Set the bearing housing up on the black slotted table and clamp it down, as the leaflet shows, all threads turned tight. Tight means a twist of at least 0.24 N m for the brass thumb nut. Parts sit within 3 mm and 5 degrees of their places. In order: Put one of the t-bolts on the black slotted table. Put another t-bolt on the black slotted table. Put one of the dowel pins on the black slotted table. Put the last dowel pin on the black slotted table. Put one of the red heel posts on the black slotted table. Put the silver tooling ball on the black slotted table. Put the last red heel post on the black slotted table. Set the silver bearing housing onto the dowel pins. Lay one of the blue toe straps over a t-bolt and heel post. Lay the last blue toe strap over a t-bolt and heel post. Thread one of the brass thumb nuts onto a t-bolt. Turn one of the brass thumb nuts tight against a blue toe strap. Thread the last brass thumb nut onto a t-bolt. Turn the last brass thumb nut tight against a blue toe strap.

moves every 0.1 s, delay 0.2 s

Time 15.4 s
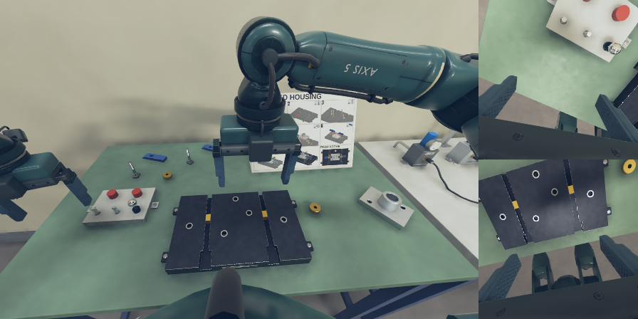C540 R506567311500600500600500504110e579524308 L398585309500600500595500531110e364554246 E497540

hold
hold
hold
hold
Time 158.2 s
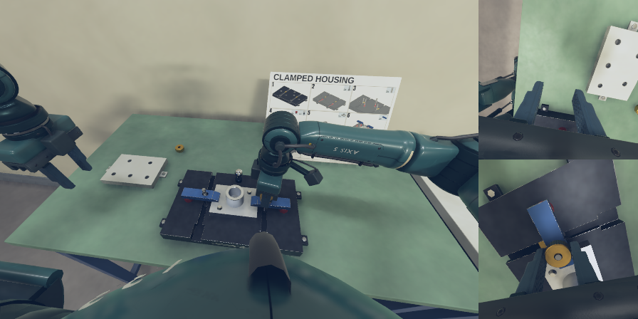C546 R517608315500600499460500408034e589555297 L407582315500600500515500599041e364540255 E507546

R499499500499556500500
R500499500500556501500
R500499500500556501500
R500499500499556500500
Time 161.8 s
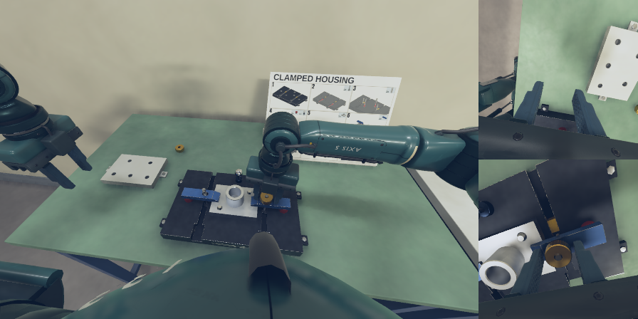C546 R517608316500600500599500485043e590551297 L407582315500600500515500599041e364540255 E507546

R500500500500475500500
R500499500500505500500
R500500500500532500500
R500500500499548500500
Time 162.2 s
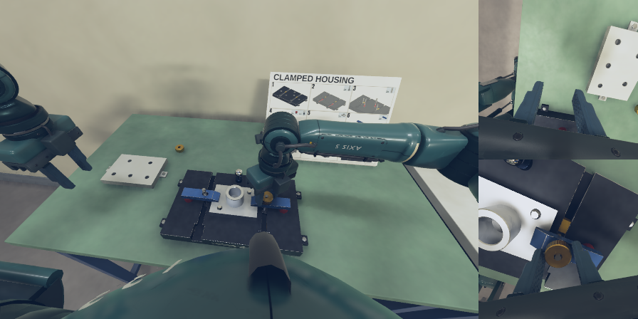C546 R517608316500600499588501548034e590549297 L407582315500600500515500599041e364540255 E507546

R500500500499555500495
R500500500499556500500
R500499499499556500500e499501500
R499499499499556500500
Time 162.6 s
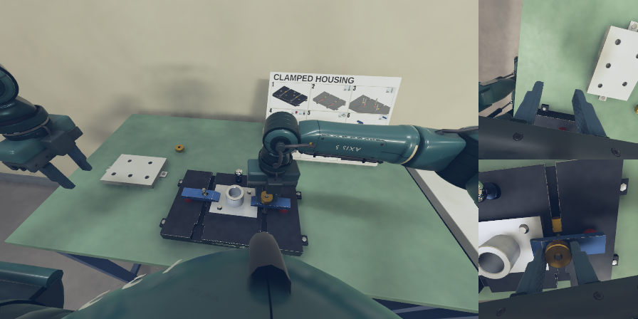C546 R517608316500600500598500478034e590551297 L407582315500600500515500599041e364540255 E507546

R499499500499556500500
R499499500499557500500
R500499500500557500500
R500499500500556500500
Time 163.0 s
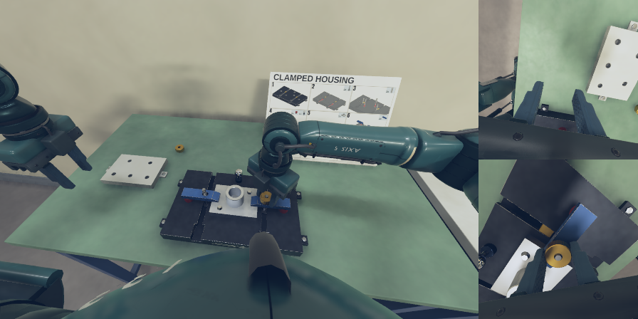C546 R517608315500600499559499419034e589552297 L407582315500600500515500599041e364540255 E507546

R500499500500556500500
R500499500499556500500
R499499500499557500500
R499499500499557500500
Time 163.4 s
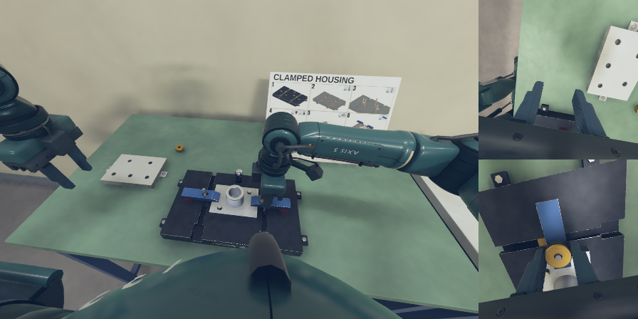C546 R517608315500600500479500402034e589555297 L407582315500600500515500599041e364540255 E507546

R500499500500556500500
R500499500500556500500
R500499500499556501500
R500499500499556501500
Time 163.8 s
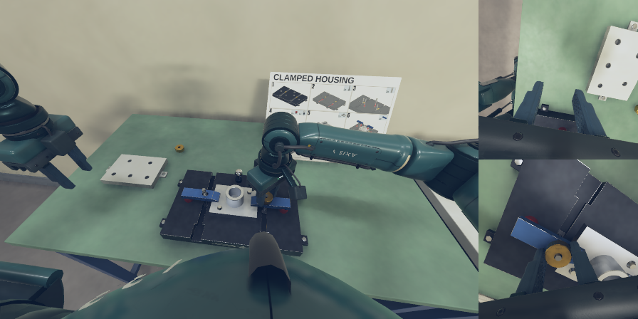C546 R517608315500600499414500450034e589557296 L407582315500600500515500599041e364540255 E507546

R500499500499556500500
R499499500499557500500
R499499500499557500500
R500499500499552500500
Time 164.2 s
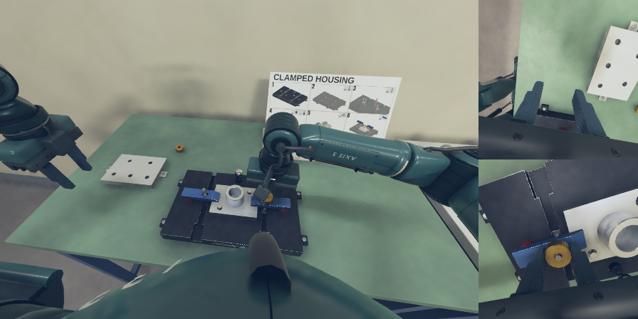C546 R517608315500600499405500530034e589561295 L407582315500600500515500599041e364540255 E507546

R500499501500533500500
hold
R500499501500502501500
hold
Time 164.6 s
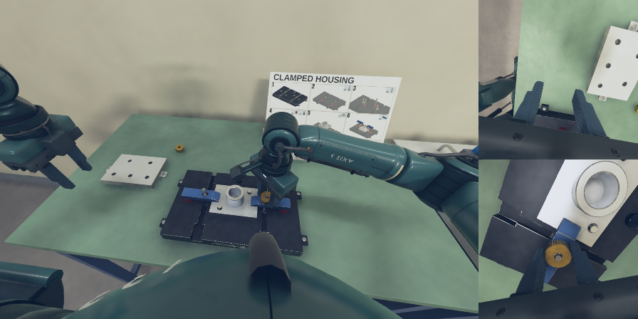C546 R517608315500600499446501584034e588564295 L407582315500600500515500599041e364540255 E507546

R500499500501499500510
R500499500501492500500
R500500500500483500500
R500501500500467500500
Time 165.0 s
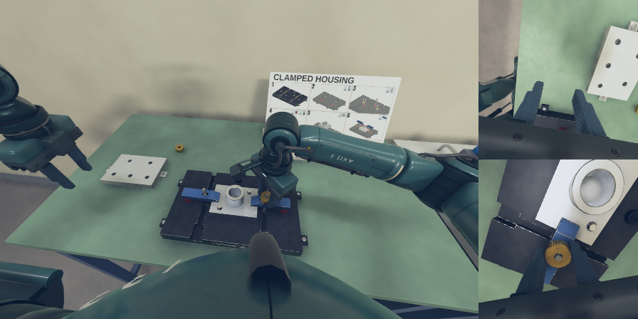C546 R517608315500600499447500585034e588564295 L407582315500600500515500599041e364540255 E507546

R500500500501453500500
R500500500501447501500
R500501499501446501500
R500500500501445500500
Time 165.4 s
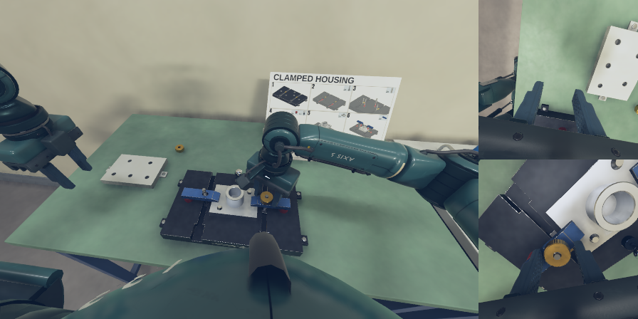C546 R517608316500600500415500553044e588562295 L407582315500600500515500599041e364540255 E507546

R500500500501445500500
R499500500501445500500
R500500500501445500500
R500500499500445500500
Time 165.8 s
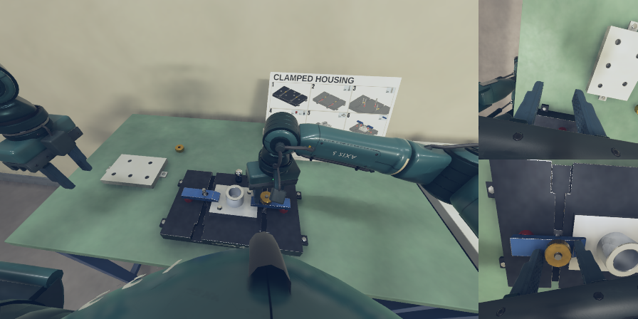C546 R517608316499600500406499465044e589558296 L407582315500600500515500599041e364540255 E507546

R500500500500445500500
R500500500501445500500
R500500500501445501500
R500500500501446501500
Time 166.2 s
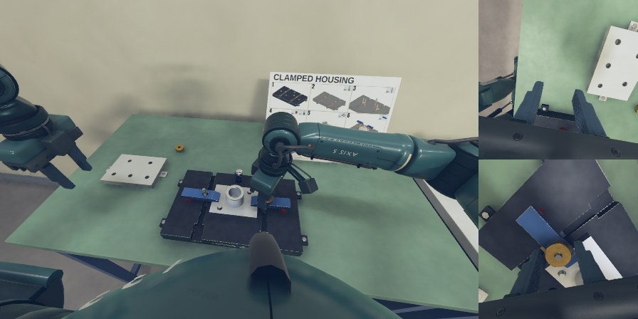C546 R517608316500600499461499408044e589555297 L407582315500600500515500599041e364540255 E507546

R500500500501446500500
R500500500501445500500
R500500500500445500500
R500500500500445500500
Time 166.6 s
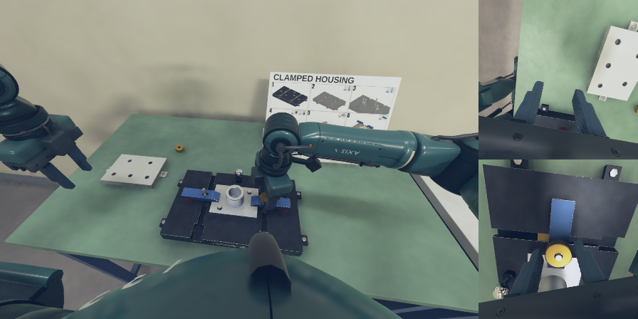C546 R517608316500600500530500405044e590554297 L407582315500600500515500599041e364540255 E507546

R500500500501449500500
R500500500501468500500
R500500500500488500500
hold
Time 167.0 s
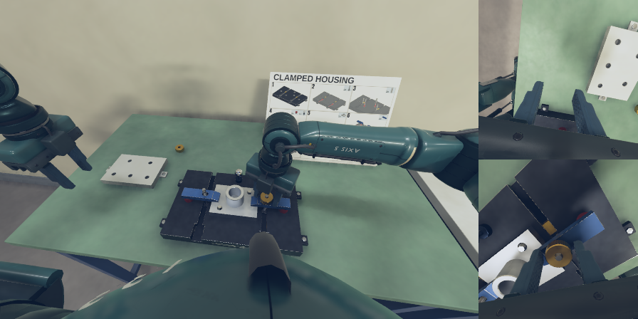C546 R517608316500600500589500455044e590552297 L407582315500600500515500599041e364540255 E507546

R500500500500500500460
R500500500500500500460
R500500500500500500460
R500500500500501500465
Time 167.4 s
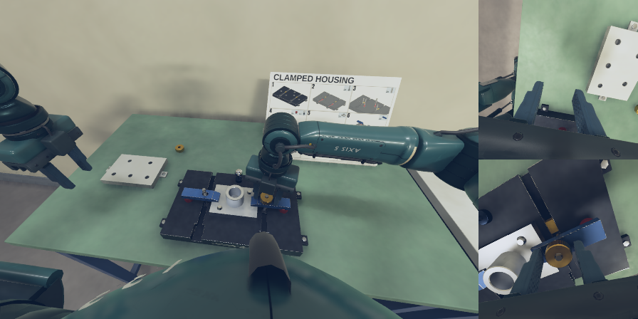C546 R517608316500600500594500465044e590551297 L407582315500600500515500599041e364540255 E507546

R500500500500504500500
R500500500500521500500
R500500500499540500500
R500500500499550500500e499501500
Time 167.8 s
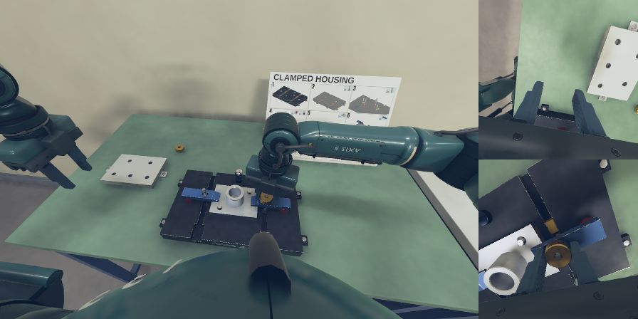C546 R517608316500600500593500463034e590551297 L407582315500600500515500599041e364540255 E507546

R500500500499551500500
R500500500500551500500
R500500500499552500500
R500500500499552500500
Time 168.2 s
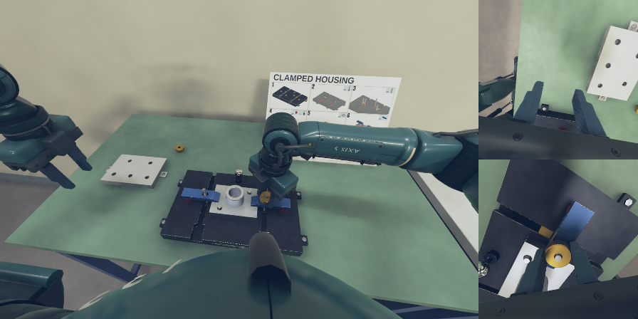C546 R517608316500600499550500414034e590552297 L407582315500600500515500599041e364540255 E507546

R500500500499552500500
R500499500499551500500
R500499500499551500500
R500499500499552500500
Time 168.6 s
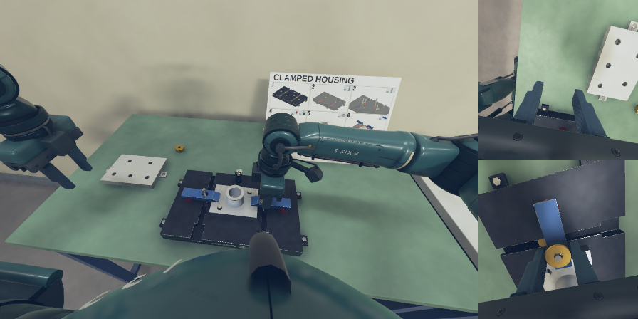C546 R517608316500600500476500403034e590555297 L407582315500600500515500599041e364540255 E507546

R500499500498552501500
R500499500498552501500
R500499500498552500500
R500499501499552500500
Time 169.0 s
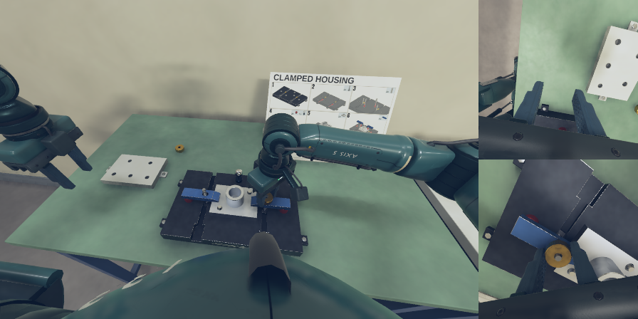C546 R517608315500600500416500446034e589557296 L407582315500600500515500599041e364540255 E507546

R500499501499551501500
R500499501500545501500
R500500500499538500500
R500500499499535501500
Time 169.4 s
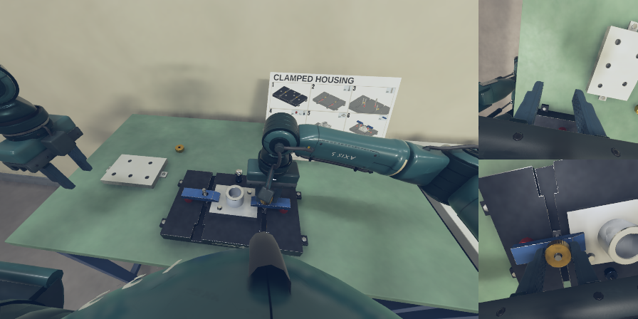C546 R517608316500600500402500518034e589560296 L407582315500600500515500599041e364540255 E507546

R500500500499533501500
R499500500499525500500
R499500500500517500500
R499500500500514500500
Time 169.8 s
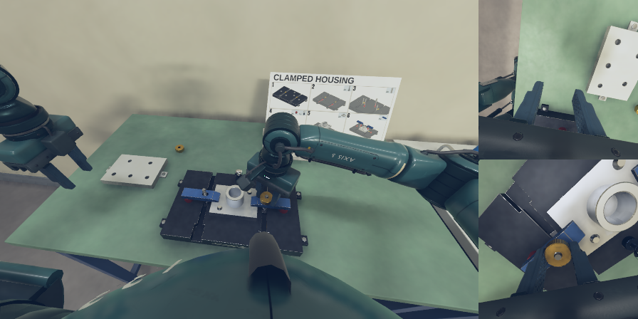C546 R517608316500600500423500564033e589562295 L407582315500600500515500599041e364540255 E507546

R499500500500513500500
R499500500500513500500
R499500500500512500500
hold
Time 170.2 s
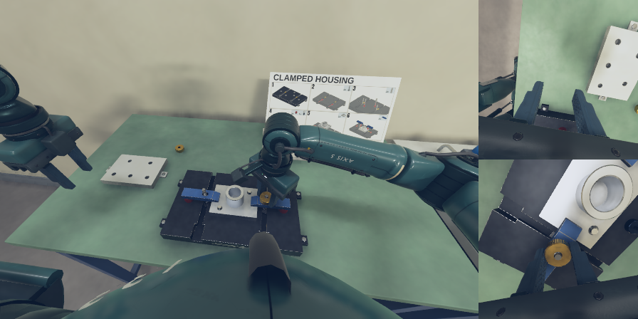C546 R517608316500600500440500580033e588564295 L407582315500600500515500599041e364540255 E507546

R499500500499504501500
hold
hold
R499500500500501500515
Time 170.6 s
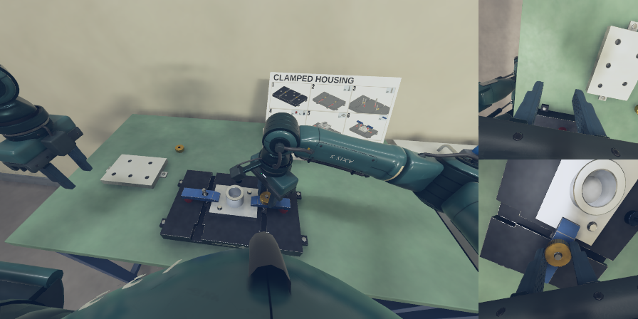C546 R517608315500600500446500584033e588564295 L407582315500600500515500599041e364540255 E507546

hold
hold
hold
R500498500 L501500501
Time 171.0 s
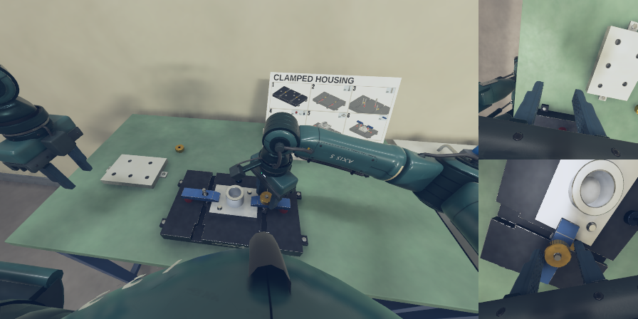C546 R517608316500600500447500585048e588564295 L407582315500600500515500599041e364540255 E507546

R500491500 L503504508500501500500
R503482499e502487503 L507508516
R514476496e514474500 L512512526500502500500
R527473493e527474492 L517515535500504500500
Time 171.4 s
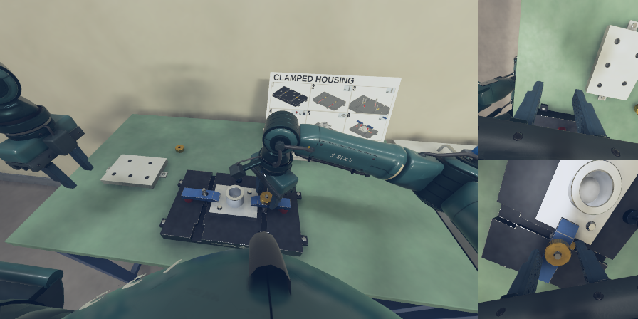C546 R517607316500600499447500585048e588563295 L407583316500600500515500599041e365540256 E507546

R539477489e536482482 L520518541500504500500
R548482487500500500500 L520519543501504500500
R552486486 L520519543501504500500
R552487485 L520519543501505500516
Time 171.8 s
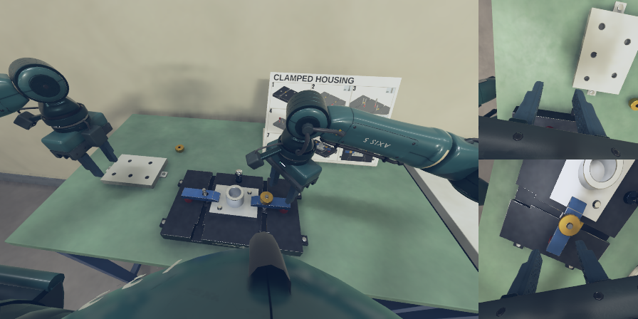C546 R530595312499600500448500585048e603553288 L415590332500600499520501598041e371539275 E507546

R552489485 L520519544501504500500
R553489485 L520519544501504500500e527504538
R553490485500500499500 L520519543500504500500e530503536
R553490485 L520520543501505500500e533506534
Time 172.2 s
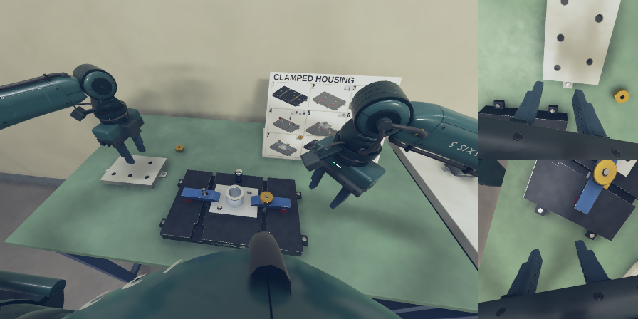C546 R550590306499600500448500585048e616550275 L423597349500600500526501597041e378540288 E507546

R552491486 L520521543501505500500e535509531
R552491486 L520520543501504500500e540509531
R552491485 L518520540501504500500
R552491485 L516520536501504500500
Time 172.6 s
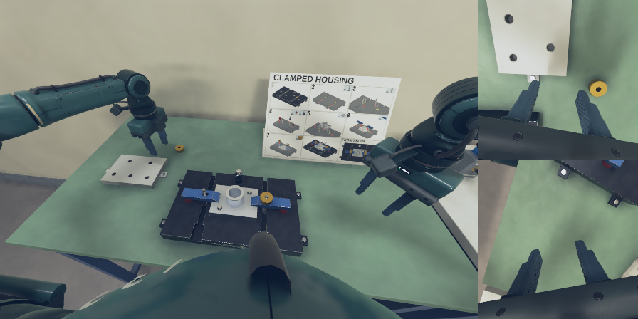C546 R572586299499600500448499585048e629546252 L432606367500600499532501595056e393543304 E507546

R550493486 L511518526
R547495488 L507514516501502500500
R535499490 L503508507
R523503493
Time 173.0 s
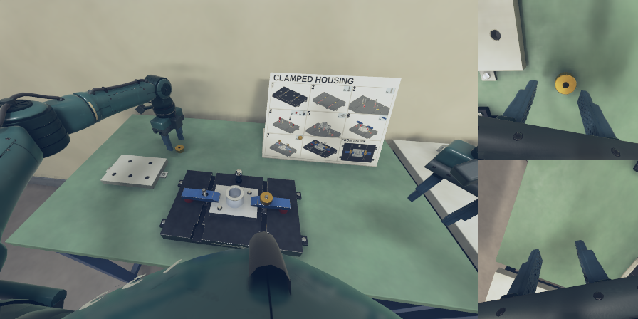C546 R594583292499600500448500585048e632541230 L439614381500600499537501593057e410548313 E507546

R511503497
hold
hold
R500500500
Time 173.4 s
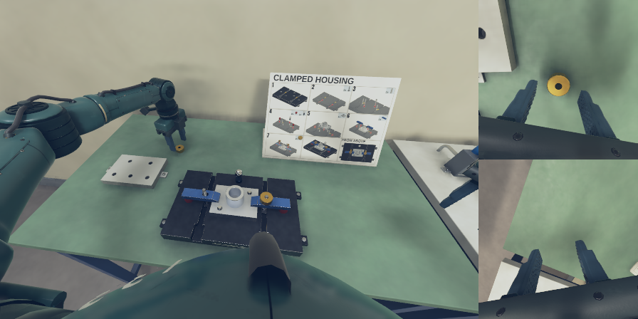C546 R605583289499600500448500585048e632539220 L439616383500600500538500593057e412550314 E507546

hold
L500504501
L499512501
L499517500
L499516500
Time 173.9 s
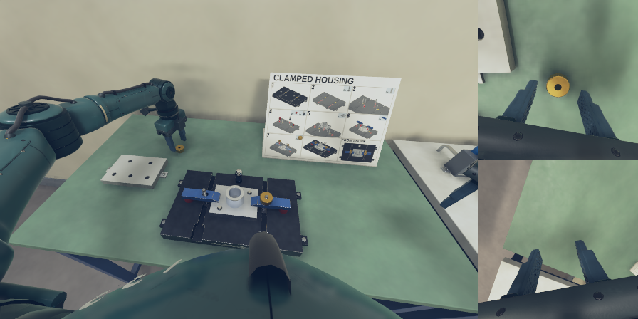C546 R605583289500600500448500585048e632539220 L439618384500600500538500593057e412550314 E507546

L500511500
hold
hold
L500500500500500500460
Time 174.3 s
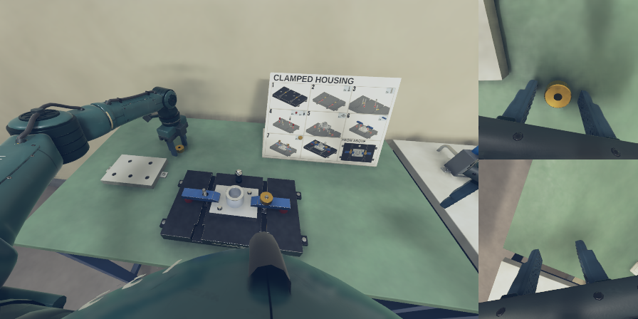C546 R605583289500600500448500585048e632539220 L439623383500600500538500593057e414553314 E507546

L500500500500500500460
L500500500500500500460
L500500500500500500460
L500500500500500500461
hold
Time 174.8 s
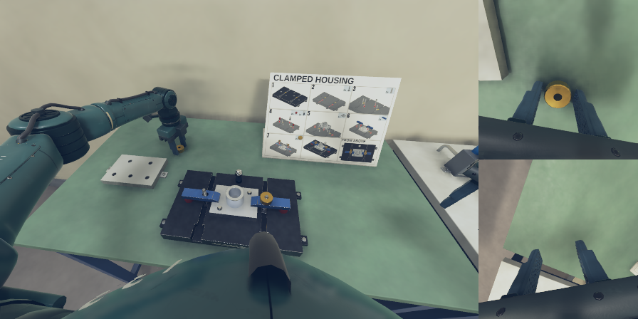C546 R605583289500600500448500585048e632539220 L439623384500600500538500593034e414553314 E507546

hold
hold
L501491497
L504481492
L511474481500502499500
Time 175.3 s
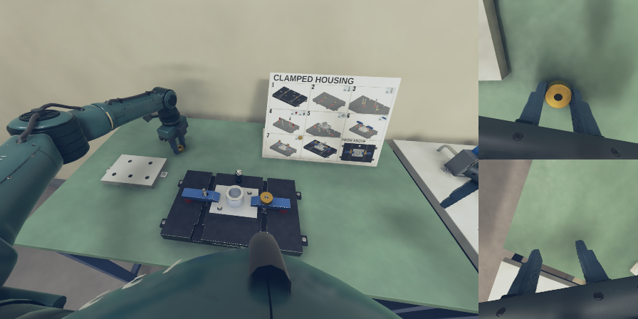C546 R605583289500600500448500585048e632539220 L439623383500600500538500593033e414553314 E507546

L519473468500504499500e474483490
R500500500 L523474460499505500500e475483488
L525476456499505500500e479486489
L527477454499506500500e484488491
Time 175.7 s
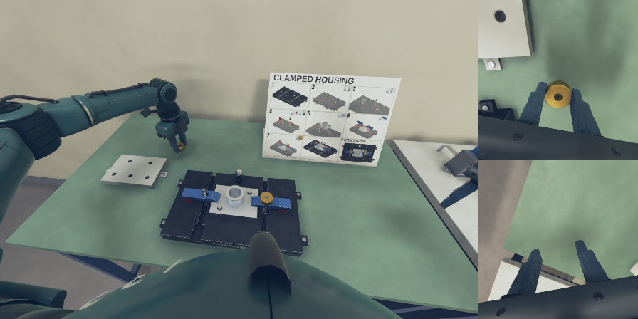C546 R605583289499600500448500585048e632539220 L446611371500600501542499591033e403546310 E507546

L527478453499506500500e487490492
L527479454499506499500e490491494
L527480454499505499500e496491497
L527480454499505500500
